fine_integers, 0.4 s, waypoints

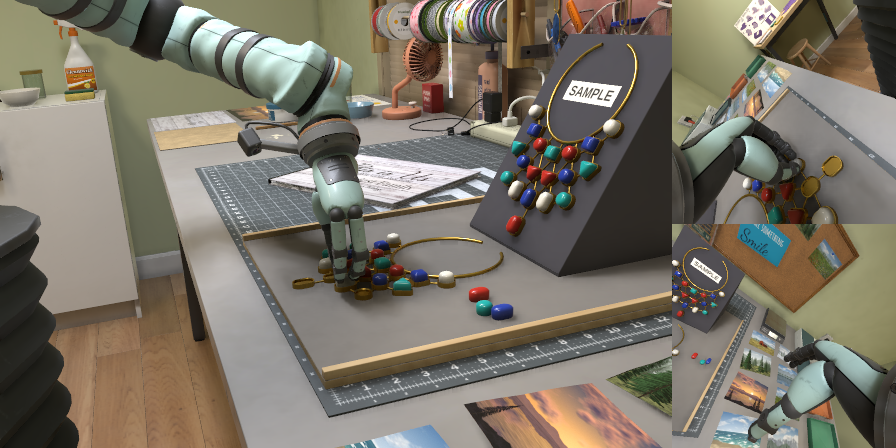R 464 55 325, 0 0 -100, 100 0 0, 81, tips 13 -10 103, 18 89 104, 3 90 105. L 410 248 33, 0 0 -100, -41 91 0, 3, tips 13 -30 105, 18 -46 105, 3 -46 106. Camera 485 -395 286, -11 95 -30, 99 10 -7
46382,5535,32516,-22206,-22213,43,8060,1259,-1032,10331,1784,8896,10429,338,8961,10529,41029,24751,3342,-6519,30723,-28,341,1302,-2965,10454,1804,-4560,10537,321,-4572,10581

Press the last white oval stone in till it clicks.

46388,5543,32511,-22204,-22217,41,8060,1258,-1031,10331,1784,8896,10429,337,8961,10529,41006,24833,2690,-6524,30724,-22,0,1302,-3664,10254,1758,-4130,10300,329,-4626,10454
